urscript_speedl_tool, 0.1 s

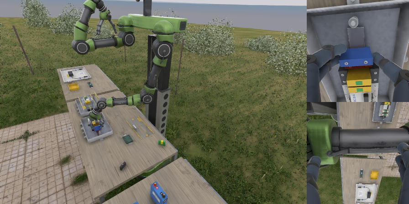R -355 169 1267, 0 100 0, -75 0 -66, 126, tips 0 -75 146, 12 74 147, -12 74 147. L -431 851 920, 0 100 1, -92 0 -39, 46, tips 0 32 145, 12 -27 146, -12 -36 147. Base. Camera 1800, 2 54 84, 100 -4 0

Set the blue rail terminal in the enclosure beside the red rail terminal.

speedl(in_tool([0.000, 0.000, 0.000, 0.00, 0.00, 0.00]), a=5) # right
rq_move(0) # right
set_thumb([0.000, 0.000, 0.000]) # right
set_index([0.000, 0.000, 0.000]) # right
set_middle([0.000, 0.000, 0.000]) # right
speedl(in_tool([-0.004, 0.003, 0.022, 0.00, 0.00, 0.00]), a=5) # left
rq_move(193) # left
set_thumb([0.000, -0.008, -0.010]) # left
set_index([0.000, 0.000, 0.000]) # left
set_middle([0.000, 0.000, 0.000]) # left
set_base([0.000, 0.000, 0.00])
